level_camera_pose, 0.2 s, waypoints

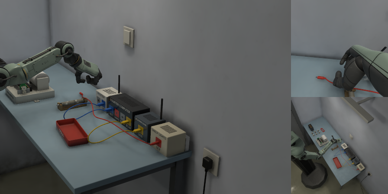R -264 659 1865, -12 92 38, 96 2 26, 15, tips 22 32 128, 23 80 130, 8 53 90, -13 48 80. Base. Camera 747, 1 36 93, 100 -4 0
R434665716488592538596502526015t500500500i500500500m500500500r500500500 B500500500

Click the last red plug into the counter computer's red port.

R430671725487591539594499534015
